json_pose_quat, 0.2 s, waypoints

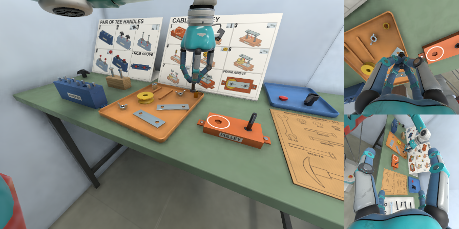R 297 -252 317, 24 88 -40, 97 -24 4, 126, tips 0 -73 123, 72 0 123, 0 72 123, -72 0 123. L 485 208 101, 1 1 -100, 49 -87 -1, 5, tips 0 9 124, 9 0 123, 0 -10 124, -10 0 123. Base. Head 35 34. Camera 149 51 222, 68 47 -56, 57 -82 0
{"right": {"position": [0.297, -0.252, 0.317], "rotation": [0.323, -0.652, -0.526, -0.441], "gripper": 0.126, "thumb": [0.000, -0.073, 0.123], "index": [0.072, 0.000, 0.123], "middle": [0.000, 0.072, 0.123], "ring": [-0.072, 0.000, 0.123]}, "left": {"position": [0.485, 0.208, 0.101], "rotation": [0.004, -0.968, -0.251, -0.005], "gripper": 0.005, "thumb": [0.000, 0.009, 0.124], "index": [0.009, 0.000, 0.123], "middle": [0.000, -0.010, 0.124], "ring": [-0.010, 0.000, 0.123]}, "base": [0.000, 0.000, 0.000], "head": [0.611, 0.596]}

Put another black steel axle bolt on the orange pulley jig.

{"right": {"position": [0.298, -0.253, 0.317]}, "left": {"position": [0.445, 0.123, 0.096], "rotation": [0.005, -0.966, -0.259, -0.001], "gripper": 0.000, "thumb": [0.000, 0.001, 0.120], "index": [0.000, 0.000, 0.118], "middle": [0.000, 0.002, 0.118], "ring": [0.001, 0.000, 0.118]}}
